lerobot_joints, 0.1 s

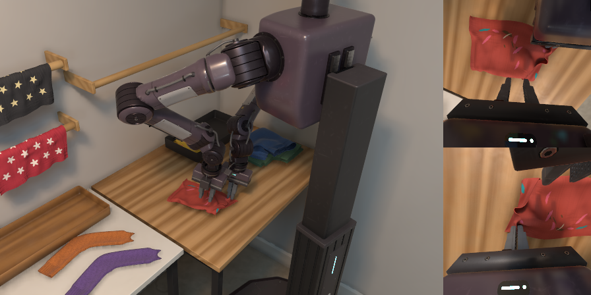R joints 58 -2 -127 81 -41 -28 52, 258 74 829, 4 15 -99, 88 46 11, 3. L joints 60 46 -125 112 -32 -47 77, 270 183 873, 18 1 -98, -87 -47 -16, 26. Torso joints 941. Base. Camera -626 895 1822, 63 -55 -54, -64 -77 3
{"right_j1.pos": 58.4, "right_j2.pos": -1.9, "right_j3.pos": -127.0, "right_j4.pos": 81.4, "right_j5.pos": -40.5, "right_j6.pos": -27.8, "right_j7.pos": 51.8, "right_grip.pos": 2, "left_j1.pos": 60.2, "left_j2.pos": 46.2, "left_j3.pos": -125.4, "left_j4.pos": 112.1, "left_j5.pos": -31.8, "left_j6.pos": -46.8, "left_j7.pos": 77.3, "left_grip.pos": 23, "t1.pos": 941.0, "forward.pos": 0.0, "left.pos": 0.0, "turn_left.pos": 0.0}

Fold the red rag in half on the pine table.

{"right_j1.pos": 58.4, "right_j2.pos": -1.9, "right_j3.pos": -127.0, "right_j4.pos": 81.3, "right_j5.pos": -40.5, "right_j6.pos": -27.6, "right_j7.pos": 51.7, "right_grip.pos": 5, "left_j1.pos": 57.5, "left_j2.pos": 45.6, "left_j3.pos": -126.0, "left_j4.pos": 112.3, "left_j5.pos": -28.9, "left_j6.pos": -49.9, "left_j7.pos": 76.0, "left_grip.pos": 27, "t1.pos": 941.4, "forward.pos": 0.0, "left.pos": -0.1, "turn_left.pos": 0.0}
